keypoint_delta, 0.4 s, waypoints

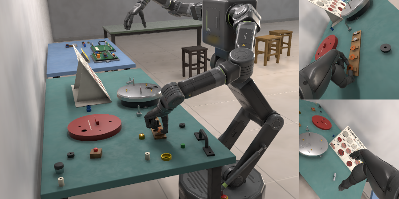R -88 251 1970, 0 100 0, -81 0 -58, 96, tips 15 -12 123, 21 106 124, 4 106 125, -13 107 122, -28 104 102. L 11 590 1225, 0 100 0, 65 0 -76, 8, tips 18 -30 107, 18 -62 108, 6 -44 66, -10 -40 59, -22 -40 54. Base. Camera 609, -2 34 94, 100 5 0

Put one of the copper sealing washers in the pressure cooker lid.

R500500500501500500501500500t500500500i500500500m500500500r500500500l500500500 L496445558494499505505499493t500498498i500504498m500499498r500498498l500499498 B500500500
